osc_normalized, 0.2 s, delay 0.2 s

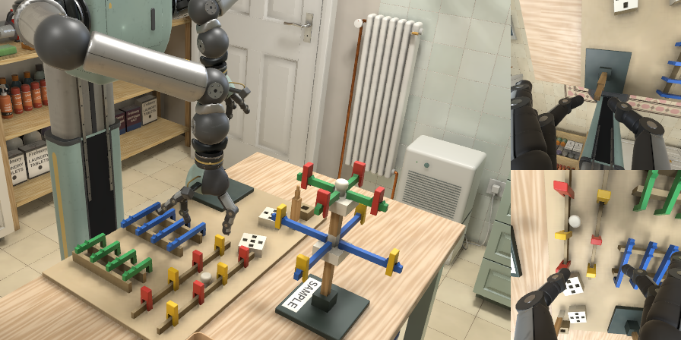R 567 -221 124, -1 -1 -100, -97 -23 1, 78, tips 0 -49 145, 23 103 129, 0 47 147, -23 103 129. L 389 47 223, -1 18 -98, 1 -98 -18, 36, tips 0 28 144, 23 -94 136, 0 -26 146, -23 -95 136. Base. Camera 1214 -1026 795, -49 74 -46, 82 57 6

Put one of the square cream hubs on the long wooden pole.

[0.111, 0.242, -0.144, -0.008, -0.003, 0.098, -0.25, 0.000, 0.000, 0.000, 0.000, 0.000, 0.000, 0.000, 0.000, 0.000, 0.000, 0.000, 0.000, 0.086, 0.247, 0.033, -0.034, -0.069, 0.397, 0.37, 0.000, 0.000, 0.000, 0.000, 0.000, 0.000, 0.000, 0.000, 0.000, 0.000, 0.000, 0.000, 0.000, 0.000, 0.000]
